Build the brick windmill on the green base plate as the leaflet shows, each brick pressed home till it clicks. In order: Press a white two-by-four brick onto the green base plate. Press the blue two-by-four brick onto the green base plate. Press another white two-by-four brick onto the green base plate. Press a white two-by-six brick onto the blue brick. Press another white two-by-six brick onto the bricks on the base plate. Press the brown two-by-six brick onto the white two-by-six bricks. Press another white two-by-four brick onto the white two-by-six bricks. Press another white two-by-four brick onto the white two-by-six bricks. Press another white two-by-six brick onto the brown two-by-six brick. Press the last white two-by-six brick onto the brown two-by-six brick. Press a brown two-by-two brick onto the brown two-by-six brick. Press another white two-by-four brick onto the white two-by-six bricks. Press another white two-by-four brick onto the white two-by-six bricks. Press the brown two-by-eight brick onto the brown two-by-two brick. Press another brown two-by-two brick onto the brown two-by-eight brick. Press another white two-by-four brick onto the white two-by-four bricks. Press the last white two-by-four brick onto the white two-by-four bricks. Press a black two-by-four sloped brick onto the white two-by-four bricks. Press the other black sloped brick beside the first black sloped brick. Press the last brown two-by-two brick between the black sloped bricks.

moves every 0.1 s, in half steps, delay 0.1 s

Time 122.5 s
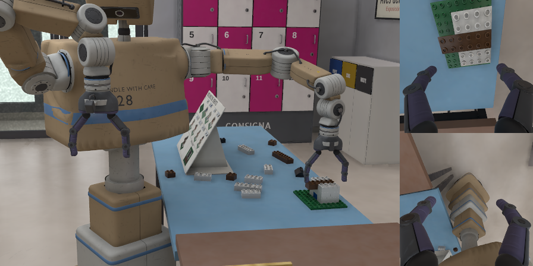C514 R443584530500600500400500508110t500437646i500563646e390499521 L603634630501600500600499501109t500563646i500437647e573543669

L435516458501556502500
L440516462498552501500
L446514467498546501500e499500478
L460510475500534500500
L474504484500520500500
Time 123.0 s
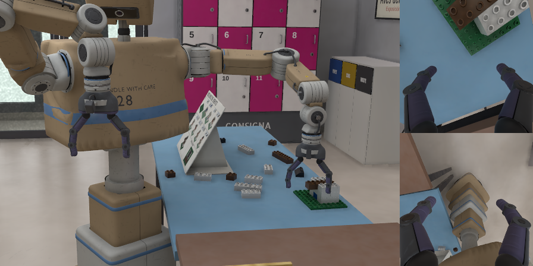C514 R443584530500600500400500508110t500437646i500563646e390499521 L588639620500600500590500456109t500563646i500437647e572544664

L485500493498510501500
hold
hold
hold
hold
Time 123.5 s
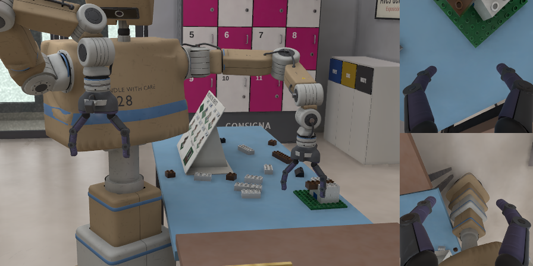C514 R443584530500600500400500508110t500437646i500563646e390499521 L585639618500600500587500450109t500563646i500437647e572544664

hold
hold
L500498500
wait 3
B498498504
B488492515
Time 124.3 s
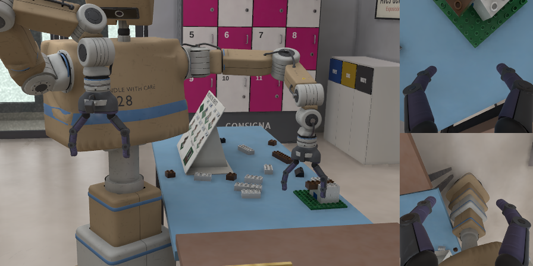C514 R443584530500600500400500508110t500437646i500563646e390499521 L586640618500600500587500450109t500563646i500437647e572544664

B475483529
B465475541
B458469550
B456468553
B458469551
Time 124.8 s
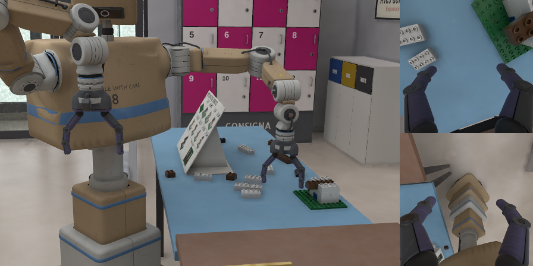C514 R436584537500600500400500494110t500437646i500563646e384499520 L565639643500600499593499463109t500563646i500437647e542544690

B463474544
B472480533
B485489518
hold
hold
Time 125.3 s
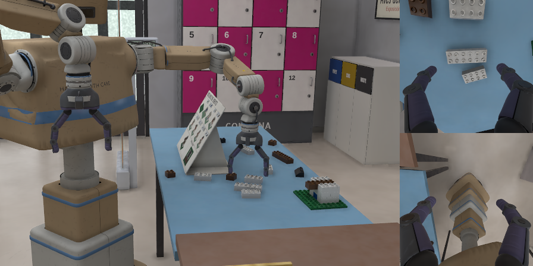C514 R429584541500600500402500482110t500437646i500563646e382499518 L545639662501600499597499474109t500563646i500437647e521544703

hold
hold
hold
hold
hold
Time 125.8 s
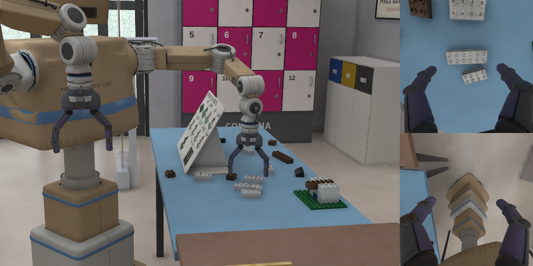C514 R430584541500600500402500482110t500437646i500563646e382499518 L546639662500600500597500474109t500563646i500437647e521544703

hold
hold
L498500501
L500522503
L499544506
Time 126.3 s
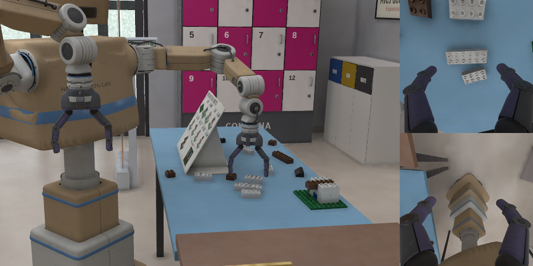C514 R430584540500600500402500482110t500437646i500563646e382499518 L546640662500600500597500474109t500563646i500437647e521544703

L498550504
L498542501
L497526500
L497512500
L497502500
